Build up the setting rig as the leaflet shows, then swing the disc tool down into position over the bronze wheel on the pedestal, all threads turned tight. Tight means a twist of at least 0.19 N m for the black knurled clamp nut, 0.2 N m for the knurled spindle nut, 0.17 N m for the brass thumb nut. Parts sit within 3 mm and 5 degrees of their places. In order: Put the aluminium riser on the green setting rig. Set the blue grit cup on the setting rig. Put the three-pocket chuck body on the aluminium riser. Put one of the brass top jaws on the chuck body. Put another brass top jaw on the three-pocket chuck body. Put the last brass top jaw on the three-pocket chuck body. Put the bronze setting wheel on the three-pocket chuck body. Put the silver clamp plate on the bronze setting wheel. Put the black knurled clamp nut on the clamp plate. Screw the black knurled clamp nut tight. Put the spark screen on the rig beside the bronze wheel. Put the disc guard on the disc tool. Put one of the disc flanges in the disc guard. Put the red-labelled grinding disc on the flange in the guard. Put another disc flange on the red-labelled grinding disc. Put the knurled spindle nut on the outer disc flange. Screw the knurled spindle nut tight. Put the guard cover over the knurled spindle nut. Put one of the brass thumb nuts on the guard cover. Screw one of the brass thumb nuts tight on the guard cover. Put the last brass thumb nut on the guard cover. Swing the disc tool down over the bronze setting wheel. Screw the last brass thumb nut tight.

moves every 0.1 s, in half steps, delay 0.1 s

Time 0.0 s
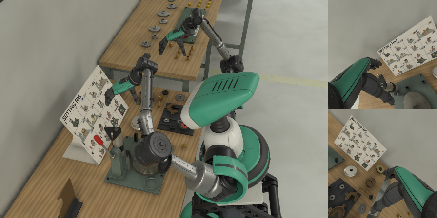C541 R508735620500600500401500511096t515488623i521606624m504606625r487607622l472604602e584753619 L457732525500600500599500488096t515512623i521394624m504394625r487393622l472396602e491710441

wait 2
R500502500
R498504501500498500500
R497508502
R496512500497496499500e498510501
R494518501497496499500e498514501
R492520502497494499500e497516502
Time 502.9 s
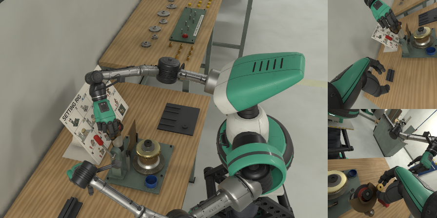C541 R446747500499600501547501412020t515528625i524564626m506563626r490540566l479539559e503716557 L435747431500600500544500410040t515480625i524426626m507425625r490460566l479461560e513739390

R502498503501568502500t500509498i499495499m500497499r500500497l501500497
R503498505500604500500t500508498i500498500e543494609
R504498502500616500500t502507498i500497499m500496498r500500497
R503498501498618501500t502508498i499495499m500494498r500500497l501500497
R502500499498614501500m499492497
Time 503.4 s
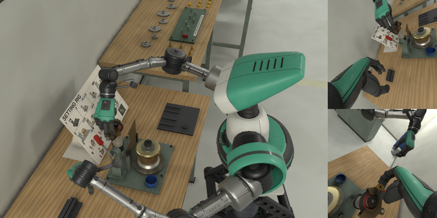C541 R446747500499600502471502404018t514531624i524564625m507564626r490540562l479539556e512714578 L436747431500600500544500410040t515480625i524426626m507425625r490460566l479461560e513739390

R502500499497610502500t502510497i499494498r500500497e535458538
R502500499498608501500r500500497l500500498
R502498499498608501500t502510497m500493497
R502498499498612501500r500501498l500501498
R501498497498616501500e484450447
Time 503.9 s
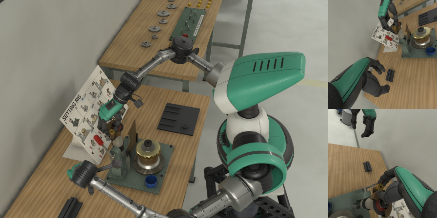C541 R446747500500600501409500459017t515531624i524564625m506563625r491540558l479539553e516706581 L436747431500600500544500410040t515480625i524426626m507425625r490460566l479461560e513739390

R501498497501620502500
R501498497501620502500r499501499l500501499
R499498498501620502500e468470399
R499498498500620500500
R500498500502620499500i499495499r500501499l500501499e474488386
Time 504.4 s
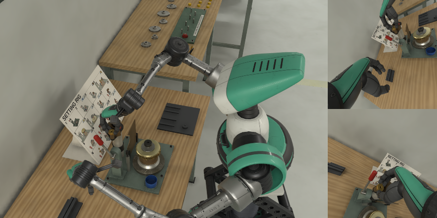C541 R446747500499600500424500565018t515530624i524563625m506563625r490541557l479541551e509695558 L436747431500600500544500410040t515480625i524426626m507425625r490460566l479461560e513739390

R501498497502606499500e485488393
R501498497503564501500
hold
hold
R501498502500500500500
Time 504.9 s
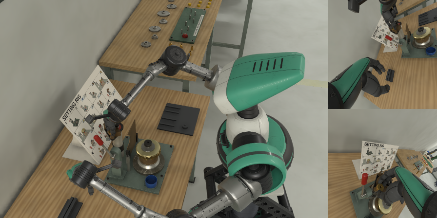C541 R446747500499600501463499593018t514530624i524563625m506563625r490542556l478542551e507694544 L435747431500600500544500410040t515480625i524426626m507425625r490460566l479461560e513739390

R500498500t502510498i499496499m500494498r500501500
R500498500500504500500t501504499i500498499m500497499
R500498500500504500500t500499500i500501500m500501500r500499500
R500500500500474500500i500501500r500499500
R500500500500426500500t500499500i500502500m500502500
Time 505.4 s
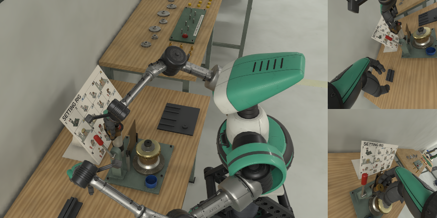C541 R446747500499600501464499593020t514529624i524564625m506564626r490542556l478542551e507694544 L436747431500600500544500410040t515480625i524426626m507425625r490460566l479461560e513739390

R503498501500394500500t500498500i500502500e525486596
R504498502500384500500
R503498501500382500500
R503500501500382500500i500501500m500502500r500499502l500499502e533526603
R500500500498382501500r500500503l501498503
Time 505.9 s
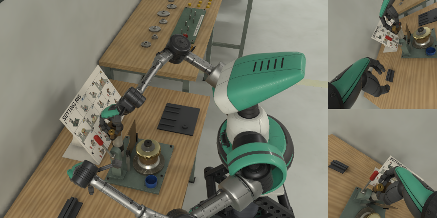C541 R446747500500600501404499528024t514527624i524566625m506566626r490542556l478542551e512694565 L436747431500600500544500410040t515480625i524426626m507425625r490460566l479461560e513739390

R500500500498382501500r500500503e529544580
R501500502498384501500r500500504l501498503
R499498503498388501500r500500504l500499504
R498498501497392499500
R498500501499394498500
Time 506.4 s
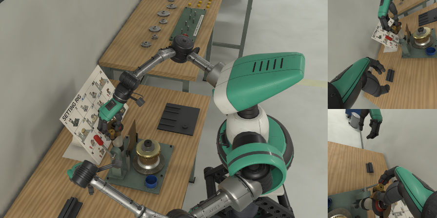C541 R447747500499600502425500434025t514527624i524567625m506567626r490541562l479539556e517705581 L436747431500600500544500410040t515480625i524426626m507425625r490460566l479461560e513739390

R498500501499392498500r499500502l500500502
R498500501499386498500
R499500498499384498500t501503501i500496500m500495500r500499503l500500502
R499500498499382498500t500503501i500495500
R501500497499396498500t500503501i500495500m500494500
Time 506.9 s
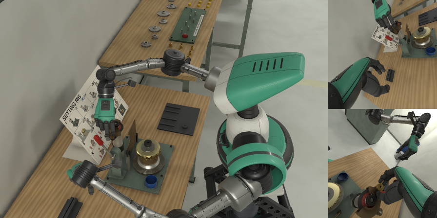C541 R446747500499600502511502401022t515528624i524565625m506565626r490541565l478539559e508716572 L436747431500600500544500410040t515480625i524426626m507425625r490460566l479461560e513739390

R502500499499434498500t500501499i499499499m500498499
R503500501500490500500t501506498i499498499m500498498r500500499l501501499
R502500503502552499500t501512496i499496499m500497498r500500497l501501497e519496558
R502498503502596499500t501514496i499495499m500496498
R504498502500616500500t501512497r500500497l501500497
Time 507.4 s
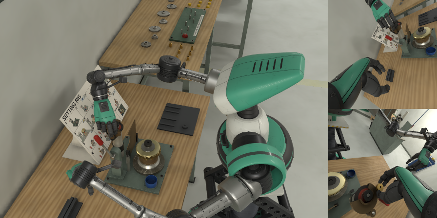C541 R446747500499600502526502404018t514530624i524564625m506563625r490541564l479539557e504717562 L435747431500600500544500410040t515480625i524426626m507425625r490460566l479461560e513739390

R504498500498618501500i499493498m500494498r500500497l500500498e552480592
R503498498498614501500l500500498
R502498499498610501500t503510497r500500497l500500498
R502498499498608501500e529448518
R502498499498608501500i499495498r500501497l500501498
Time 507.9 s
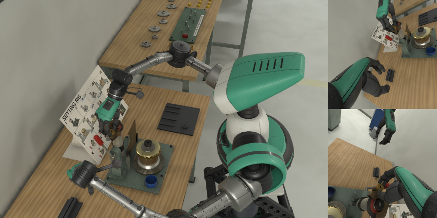C541 R446748500500600501435501424018t514531624i524563625m506563625r490540560l479540554e515711581 L435747431500600500544500410040t515480625i524426626m507425625r490460566l479461560e513739390

R503498498498612501500
R501498497498616501500
R501498497501618502500t504510498i499494499r499501498l500501499e474456430
R499498498503620501500
R499498498503620501500e467466397
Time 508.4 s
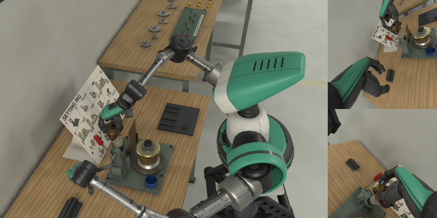C541 R446747500500600500401500512017t512531624i524564625m506563625r490542557l478541552e514699574 L435747432500600500544500410040t515480625i524426626m507425625r490460566l479461560e513738390

R500496496500620500500t507511497r500501499l500501499
R500498496501620502500e471488385
R498500497503616501500e480490385
R498500497503578501500
R499498498502536499500
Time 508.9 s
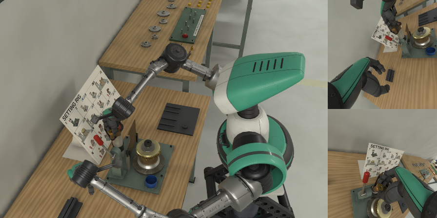C541 R446746500499600500460499592017t513531624i524564626m506563625r490543556l478542551e507694545 L436747431500600500544500410040t515480625i524426626m507425625r490460566l479461560e513739390

Rt508510498i498493498
hold
R499500498501500502500
Rt504506499i499496499m500497499
Rt500501500i500499500m499500500
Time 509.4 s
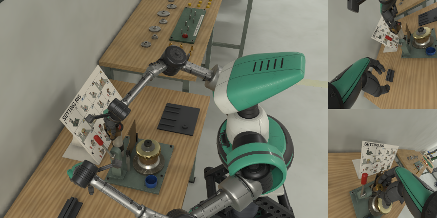C541 R446746500499600501463499593017t513531624i524564626m506563625r490543556l478542551e507694544 L436747431500600500544500410040t515480625i524426626m507425625r490460566l479461560e513739390

Rt500499500i500501500m500501500
Rt500498500i500502500m500502500
Rt501498500i500502500m501502500
Rt500498500i500503500m500503500
Rt500498500m500503500
hold
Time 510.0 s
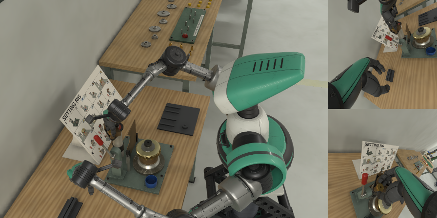C541 R446746500499600501463499593024t513528624i524567626m506567625r490543556l478542551e506694544 L436747431500600500544500410040t515480625i524426626m507425625r490460566l479461560e513739390

Rt501498500r500498503l500499501
Rt502498500r500498506l501497503
R501500502500480500500r500498506l501498506
R501502502500440500500r500500503l501499504e515484554
R501502502500404500500r500500502l500500502
R504500502500388500500r500500502l500500502
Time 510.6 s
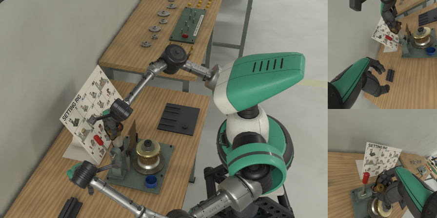C541 R446747500499600501448499585027t514526624i524568626m506568625r490540562l479540556e507693548 L435747431500600500544500410040t515480625i524426626m507425625r490460566l479461560e513739390

R504500502500386500500e533506606
R501500502500386500500r500500502
R500502500500386500500r500500502l500500502
R500502500498384501500r500500502e528542581
R501500502498404501500
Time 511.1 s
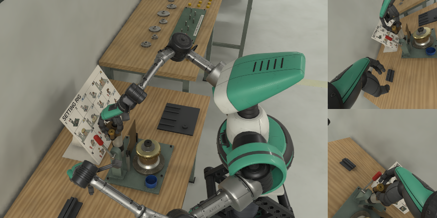C541 R447748500500600502400500494028t515525624i524568626m506568625r490540565l478540558e516698576 L436747431500600500544500410040t515480625i524426626m507425625r490460566l479461560e513739390

R499498503498448501500
R498498501498484501500t500504500i499493500m500495500l501499501
R499500498
Rt500504500i500493499m500495500
Rt500504500i500498499m500495500
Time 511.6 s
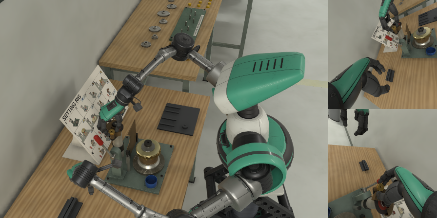C541 R446748500499600501408499462021t515528624i524564626m506565626r490540566l479539560e517701580 L436747431500600500544500410040t515480625i524426626m507425625r490460566l479461560e513739390

Rt502511497i499492498m500494498r500500499l500501499
Rt503525491i498486495m500488494r500500497l500500497
Rt503529488i497483494m499487493l501500497
Rt503524491i497485495m499488495r500500497l501500497
Ri497486495m500489495r500500497l501501497
Rt503524491
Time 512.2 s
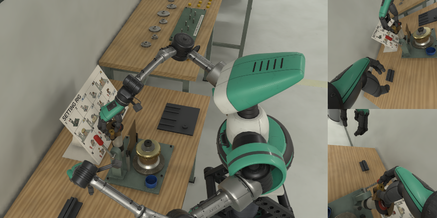C541 R446748500499600501408499462016t515531624i524562626m505563625r490540562l479539556e517701580 L436747431500600500544500410040t515480625i524426626m507425625r490460566l479461560e513739390

R500498500500508500500t503525490i498485494m500488494r500500497l500500498
R502498499500524500500r500500497l500500498
R502498499500538500500
R502498499500546500500t504525490i496486495r500501497l500501498
R501498502500548500500t506526490m500487494
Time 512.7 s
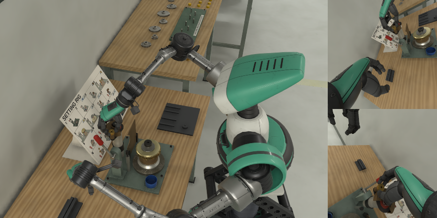C541 R446748500499600501401499483016t512531623i525561625m506563625r490540558l479540553e516699577 L435747431500600500544500410040t515480625i524426626m507425625r490460566l479461560e513739390

R501498502500546500500t508529488i496485494m499484493e491476468
R501498502500538500500t510532485i497482493m499482491r500501499l500501499
R501498502500522500500
Rt511531486i496483493m500483492r499501499l500501499
Rr499502499
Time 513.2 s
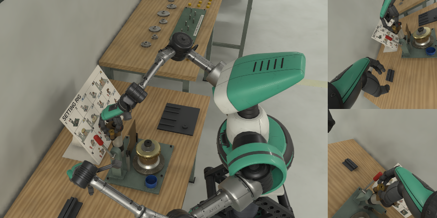C541 R446748500499600500400499509014t511532623i526560625m506563625r490542556l478541551e514695572 L436747431500600500544500410040t515480625i524426626m507425625r490460566l479461560e513739390

Rt511529487
R501498502502502499500t512528488i496484494m499484493
R501498502500514500500
R501498502500528500500m499485493
R500498500500536500500t511527489i496484494
R501498502502536499500i496485494
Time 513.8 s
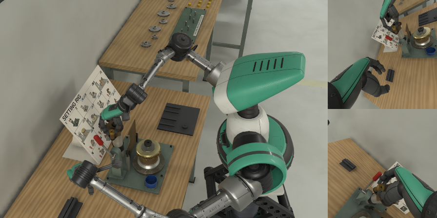C541 R446748500499600500402499518015t513531623i525561625m507563625r490543556l478542551e514695570 L435747431500600500544500410040t515480625i524426626m507425625r490460566l479461560e513739390

R501498502500526500500
hold
Rt501526489m499483493
Rt494522490i498487495m499485494
Rt492514494i498488495m499487494
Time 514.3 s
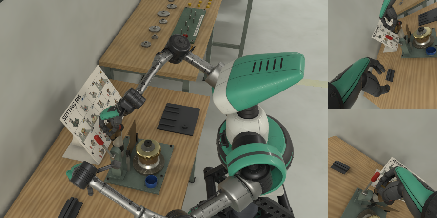C541 R445748499499600500406499535000t527547618i522555623m506559624r490543556l478542551e512694565 L435747431500600500544500410040t515480625i524426626m507425625r490460566l479461560e513739390

Rt494511495i499489496m500489495r500500501l500500501
Rt494499501i500498499m500497498r500498504l501499503
Rt491484505i501510501m501506501r500497508l501498507
R507498505t490477506i501514502m500510502r500498505l500498504
Rt489475506m501511502
Rt487476505i500506501m500506501r500500502l500500502
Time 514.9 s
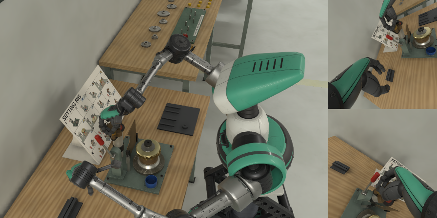C541 R445747499498600500406498535012t527538621i524566625m506566625r490540562l478540556e512694565 L435747431500600500544500410040t515480625i524426626m507425625r490460566l479461560e513739390

Rt486479503
Rt484482501
Rt483486500r500500502l501500501
Rt481490499
R507500508t480493499
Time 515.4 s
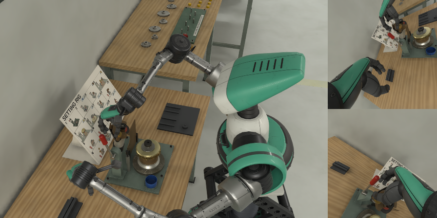C541 R446747499498600500407499536034t524520625i524569626m506570626r490540565l479540558e512694565 L435747431500600500544500410040t515480625i524426626m507425625r490460566l479461560e513739390

R507492508t479495499l500499501
R508480509t477496498
R508468509t476498498
R507466512t476501498e510484501
R505480504t502506500
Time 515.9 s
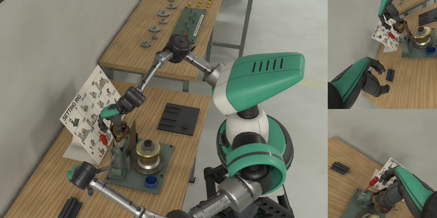C541 R446743500499600500407499536038t502516623i524569626m506570626r490540566l478539560e513692565 L435747431500600500544500410040t515480625i524426626m507425625r490460566l479461560e513739390

Rt513507502
Rt514506501
Rt508503501
Rt504502500
hold
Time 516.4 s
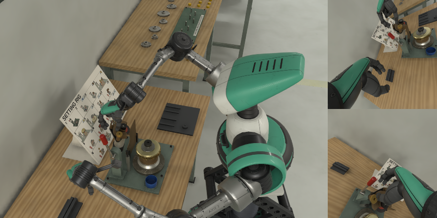C541 R446742500499600500406499535030t514524625i524569626m506570626r490540566l478539560e513691565 L435747431500600500544500410040t515480625i524426626m507425625r490460566l479461560e513739390

R501498502
R501498502
hold
hold
hold
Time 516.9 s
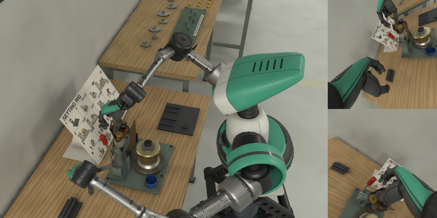C541 R447741500499600500406499535029t515525625i524569626m506570626r490540566l478539560e514691565 L435747431500600500544500410040t515480625i524426626m507425625r490460566l479461560e513739390

R502486499500482500500 L497492520504484484500
R502474499502462499500 L495486540511470466500t500498500i500501500
R499474503500448500500 L493488561515460454500t500499500i500502500m500502500
R499486503500444500500 L494496570519458452500
R499496503500442500500e513518539 L494506575524456454500
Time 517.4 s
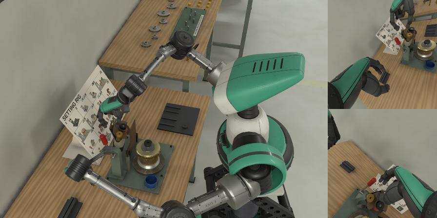C541 R447738500499600501400499509029t515525625i524569626m506570626r490540566l478539560e515692570 L435745440523597510561494421037t515479625i524427626m507426625r490460566l479461560e509736396

R500502500500444500500t500501500i500499500m500499500 L497510575528456456500
R499508498500446500500 L498514577529456458500
R500512500499452498500 L499516579532456459500
R501510502499468498500 L499518579536456461500
L501520578538456465500e515556503
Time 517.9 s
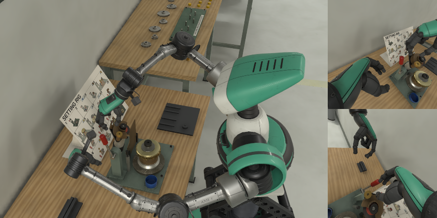C541 R446739500500600501407500464028t515525625i524568626m506569626r490540566l478539560e517698578 L435747461545576546583484446037t515479625i524427626m507427625r490460566l479461560e506741405

L502522577540456466500
L504524571542456469500
L504526564541458472500
L504526555538464478500
R498500501 L503518533524478486500
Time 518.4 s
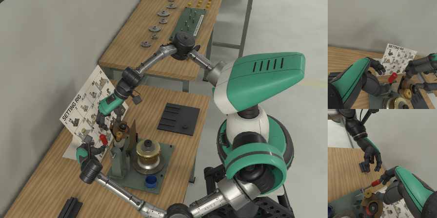C541 R447740500500600501408500461028t515525625i524568626m506569626r490540566l478539560e517699579 L435752481537542583592474472037t515479625i524427626m507427625r490460566l479461560e512757406

L502506512510490494500
L500498500
hold
R502500499
L503502510
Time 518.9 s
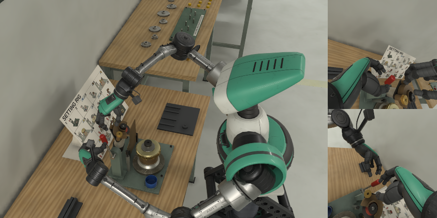C541 R446740500500600501408500461028t515525625i524568626m506569626r490540566l478539560e517699579 L435753484532534589593472477037t515479625i524427626m507427625r490460566l479461560e516763406

L508508523500502500500
L512512533
L513512532
L511510528
L510510526
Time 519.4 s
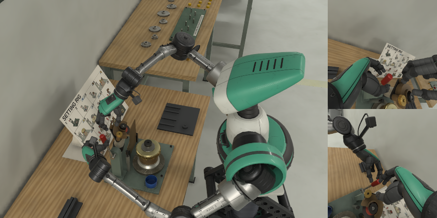C541 R446740500500600501408500461028t515525625i524568626m506569626r490540566l478539560e517699579 L437756491533534588593472476037t515479625i524427626m507427625r490460566l479461560e516765409

L509506520
hold
hold
L500500500
Lt500493500i500506500m500506500
Lt500488500i500512500m500511500
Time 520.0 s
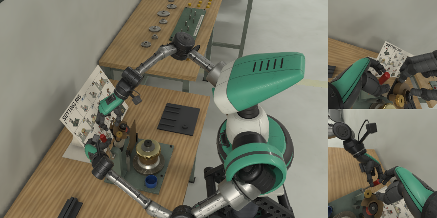C541 R446740500500600501408500461028t515525625i524568626m506569626r490540566l478539560e517699579 L438757493533534588593472476036t515479625i524428626m507428625r490460566l479461560e516766410

Lt500487500i500513500m500512500
Lt500496499i500503499m500502499
Lt501492497i499504498m499504498r500500499l500499499
Lt502482493i498508496m499507496r500500497l501500497
Lt502478491i498511496m499510495
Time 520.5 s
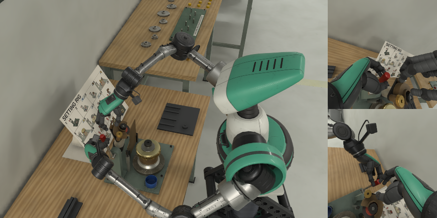C541 R446740500500600501408500461028t515525625i524568626m506569626r490540566l478539560e517699579 L438757493533534588593472476017t515468624i524436625m506436625r490460565l479461558e516766410

Lt502479492r500500497l501500497
Li498512497m500511496r500500497l501500497
hold
Li499512496r500500497l500500498
Lr500500497l500500498
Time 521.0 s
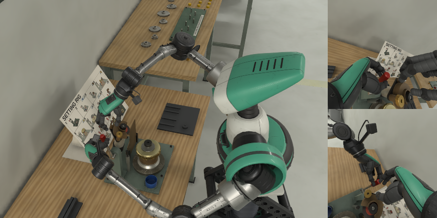C541 R446740500500600501408500461028t515525625i524568626m506569626r490540566l478539560e517699579 L438757493533534588593472476016t515468624i524437625m507437625r491460559l479461554e516766410

hold
L499498498t502479492r500499498l500499498
L493500499498500492500
L483504503496500484500
L475508505493500476500t502477492i498510497r499499499l500499499
L469512506493500472500
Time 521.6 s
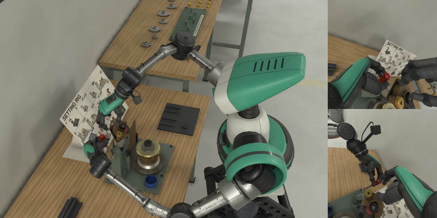C541 R447739500500600501408500461028t515525625i524568626m506569626r490540566l478539560e517699579 L437758494536532587590463476016t514470624i524439624m507438624r490459557l479460552e513763412

L469514506493498472500
L472514504493498476500i499507497m499508496r500498499l500499500
L483508503494498485500
L491504500
hold
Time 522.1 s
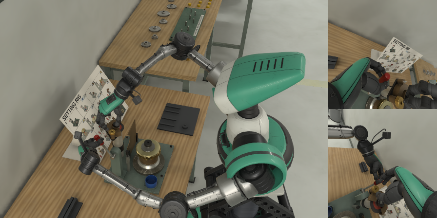C541 R447740500500600501408500461028t515525625i524568626m506569626r490540566l478539560e517699579 L432760495541530586582448478016t514470624i524439624m506438624r490457556l478458551e509757417

hold
L495502499500500500500
Lt504475491i498508498m500508497
hold
hold
hold
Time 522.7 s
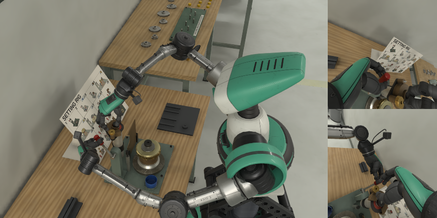C541 R447740500500600501408500461028t515525625i524568626m506569626r490540566l478539560e517699579 L432760495542529586582448478016t514470624i523439625m506438625r490457556l478458551e509756418

R498522501499500503500
R500542500
R500546500 L497502499
R497530499
R497516499
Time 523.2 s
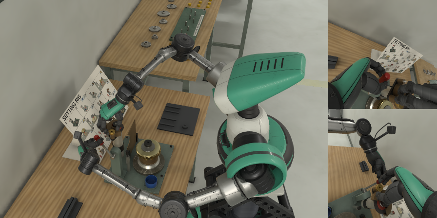C541 R447746500499600501408499461028t515525625i524568626m506569626r490540566l478539560e517702580 L432760495541530586582448478016t514469624i523439625m506438625r490457556l478458551e509756417

hold
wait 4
R496500500
hold
hold
hold
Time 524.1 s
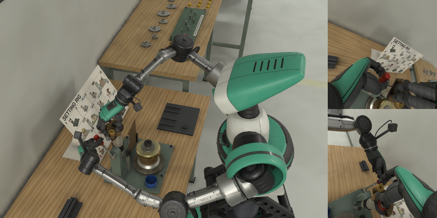C541 R446748500499600501408499461028t515525625i524568626m506569626r490540566l478539560e516703580 L432760495541530586583448478016t514469624i523439625m506438625r490457556l478458551e509757417

Rt500506500i500494500m500494500
hold
Rt500506500i500493500m500494500
Rt500502499i500498499m500499499
Rt501516495i499492497m500493497r500500499l501501499
Rt503529489i498486495m499488494r500500497l501500497
Rt504537483i497482493m499484492l501500497
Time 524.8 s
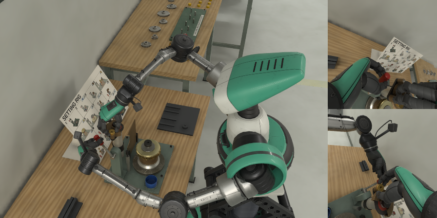C541 R446748500499600501408499461018t515529624i524562625m506562625r490540565l479539559e516703580 L432760495541530586583448478016t514469624i523438625m506438625r490457556l478458551e509757417

Rm499484492r500500497l501500497
R497500499t505537483i496482492m500483492r500500497l501501497
Rt505536483
R497500499500510500500t505535484i497482493m500484493r500500497l500500498e501486493
R499500498500526500500t504534485i497483493m499485493r500501497l500500498
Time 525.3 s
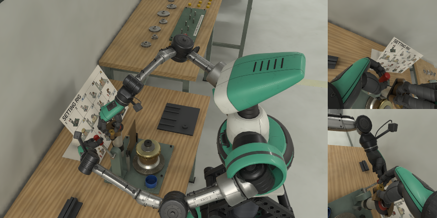C541 R446748500499600501408499461016t515531624i524561625m506562625r490540561l479540555e516703580 L432760495541530586583448478016t515469624i523438625m506438625r490457556l478458551e509757417

R499500498500540500500t504532486i497484494m499486494l500500498
R497500499500546500500t505530488i497486495m500486494r500501498l500501498
R498500501500548500500t507529489m501487494r500501498
R498500501500548500500t508527489i497487495l500501499
R497500499500538500500t510526490i497488496m500487494r500501499l500501499
